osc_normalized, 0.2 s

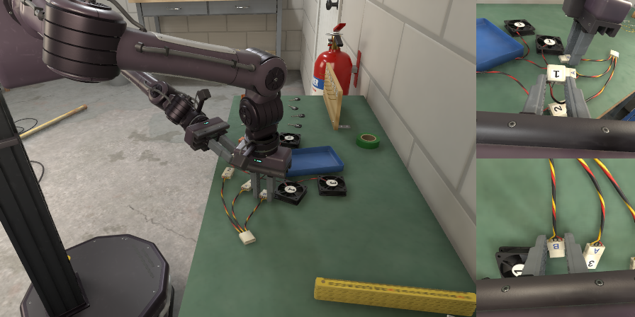R 353 -540 15, 6 3 -100, -50 87 0, 22. L 362 -405 48, 18 -94 -30, -97 -22 11, 23. Camera -35 -1025 491, 47 71 -52, 82 -57 -3

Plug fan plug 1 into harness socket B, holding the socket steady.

[0.000, 0.017, 0.074, 0.003, 0.005, 0.028, 1.00, 0.000, 0.000, 0.000, 0.000, 0.000, 0.000, 1.00]
